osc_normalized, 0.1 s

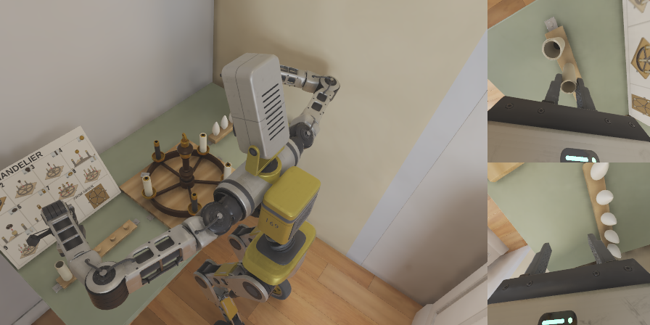R 351 -380 184, 0 0 -100, 99 -17 0, 71. L 395 470 98, 0 0 -100, 82 -57 0, 27. Base. Camera -284 627 1147, 36 -57 -74, -79 -61 8

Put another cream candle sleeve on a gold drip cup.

[0.000, 0.000, 0.000, 0.000, 0.000, 0.000, -0.29, 0.048, -0.093, 0.063, -0.008, 0.009, 0.014, 1.00, 0.000, 0.000, 0.000]
